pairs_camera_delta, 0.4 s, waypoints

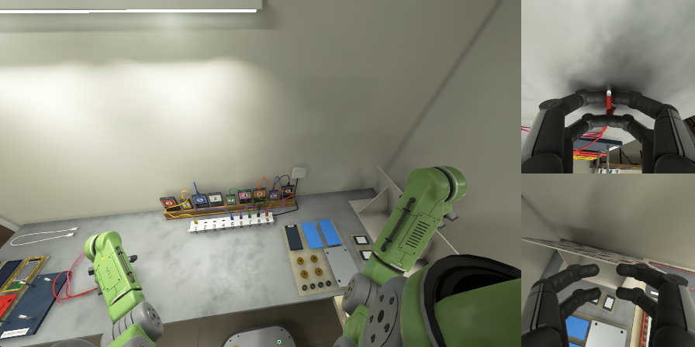R 537 118 569, 59 37 72, 40 63 -66, 21, tips 19 -18 131, 18 18 130, -18 18 131, -18 -18 130. L -607 439 698, -35 80 49, 50 60 -62, 3, tips 18 9 129, 18 -9 129, -18 -5 129, -18 5 129. Base. Camera 806, 0 -72 -69

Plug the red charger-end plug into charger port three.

R: position x=-1 y=+0 z=+0 rotation rx=+0.1 ry=-0.2 rz=-0.3 grip=+1 thumb thumb_x=+0 thumb_y=-1 thumb_z=+0 index index_x=+0 index_y=+0 index_z=+0 middle middle_x=+0 middle_y=+1 middle_z=+0 ring ring_x=+0 ring_y=-1 ring_z=+0 | L: position x=+0 y=+1 z=-1 rotation rx=-0.4 ry=+0.1 rz=+0.0 grip=-3 thumb thumb_x=+0 thumb_y=-23 thumb_z=-17 index index_x=+0 index_y=+34 index_z=-32 middle middle_x=+0 middle_y=+30 middle_z=-30 ring ring_x=+0 ring_y=-30 ring_z=-30 | base forward=+0 left=+0 turn_left=+0.0
